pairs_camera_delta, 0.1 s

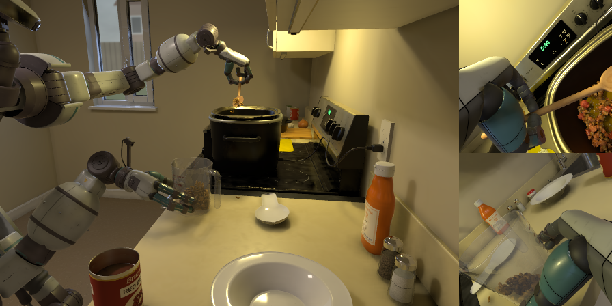R -133 120 890, 87 30 40, 33 25 -91, 119, tips 21 -15 151, 30 129 154, 6 130 154. L 50 -309 1369, 14 83 54, -99 9 10, 0, tips 25 -44 133, 28 -68 135, 9 -55 79. Camera 393, 0 -97 -26

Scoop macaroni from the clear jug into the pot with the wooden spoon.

R: position x=-25 y=-4 z=-11 rotation rx=+0.0 ry=+0.0 rz=-0.1 thumb thumb_x=+0 thumb_y=+1 thumb_z=+1 index index_x=+0 index_y=+0 index_z=+0 middle middle_x=+0 middle_y=+1 middle_z=+0 | L: position x=+3 y=-10 z=-16 rotation rx=+8.1 ry=+3.4 rz=-3.0 thumb thumb_x=+2 thumb_y=-16 thumb_z=-7 index index_x=+3 index_y=+19 index_z=-14 middle middle_x=+0 middle_y=+0 middle_z=+1
